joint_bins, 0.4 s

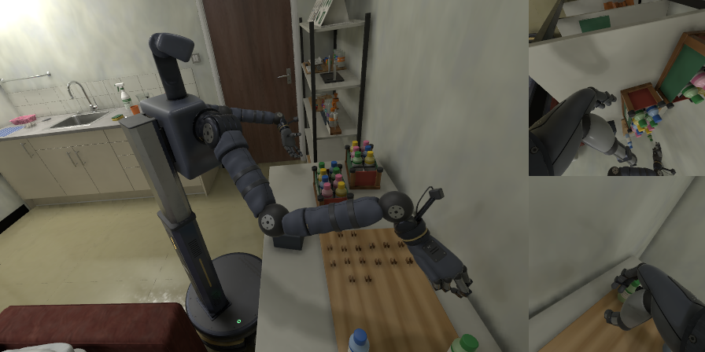R joints -16 49 65 72 15 -72 58, 205 -874 986, 27 -14 -95, -33 -94 4, 40, tips 15 19 124, 24 74 126, 6 74 125, -10 40 66, -22 39 60. L joints 68 11 -85 46 -46 67 -89, 575 -93 972, -28 -96 7, 9 5 99, 96, tips 15 12 123, 21 -106 124, 4 -106 125, -13 -107 122, -28 -104 102. Torso joints 772. Base. Camera -310 -907 1572, 51 67 -54, 73 -67 -13

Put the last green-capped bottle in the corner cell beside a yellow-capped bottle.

134 155 148 55 116 154 136 107 128 128 128 128 128 128 128 128 128 128 128 128 128 128 128 128 128 128 129 128 128 128 255 128 128 128 128 128 128 128 128 128 128 128 128 128 128 128 128 128 128 128
